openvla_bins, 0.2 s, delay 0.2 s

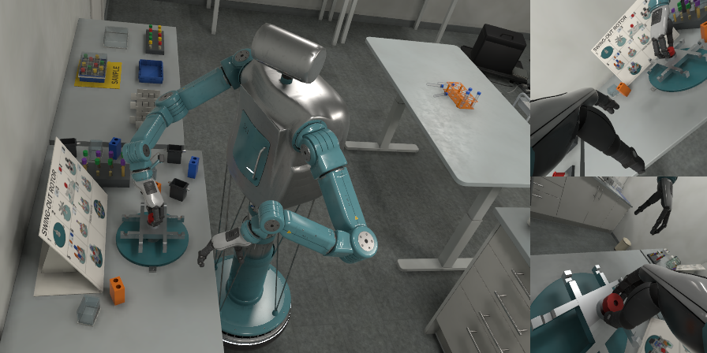R -362 131 1648, -17 76 63, 54 61 -58, 30, tips 15 24 125, 22 70 126, 4 69 126. L -123 238 1441, -18 74 64, 97 3 23, 96, tips 15 10 124, 21 -102 125, 4 -103 125. Base. Camera 1329, 18 -75 -64

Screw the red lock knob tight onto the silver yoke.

128 128 128 128 128 128 32 130 140 121 128 120 124 128 123 126 128 128 128 128 128 128 255 128 128 128 128 128 128 128 128 128 128 128 128
